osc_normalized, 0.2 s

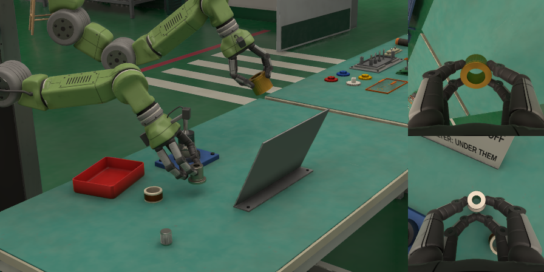R 615 54 56, 49 23 -84, 43 -90 0, 24, tips 19 -18 145, 18 21 146, -18 5 145, -18 -4 145. L 547 452 176, 44 23 -87, -56 -69 -47, 36, tips 19 26 145, 18 -26 146, -18 -26 146, -18 26 146. Base. Camera 1563 -1090 700, -58 74 -35, 79 61 -3

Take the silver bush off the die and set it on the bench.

[0.051, -0.051, -0.104, 0.005, 0.001, -0.039, 0.86, 0.000, -0.046, 0.032, 0.000, 0.061, 0.055, 0.000, 0.050, 0.060, 0.000, -0.051, 0.060, 0.000, 0.000, 0.000, 0.000, 0.000, 0.000, 0.67, 0.000, 0.000, 0.000, 0.000, 0.000, -0.006, 0.000, 0.003, -0.006, 0.000, 0.000, 0.000, 0.000, 0.000, 0.000]
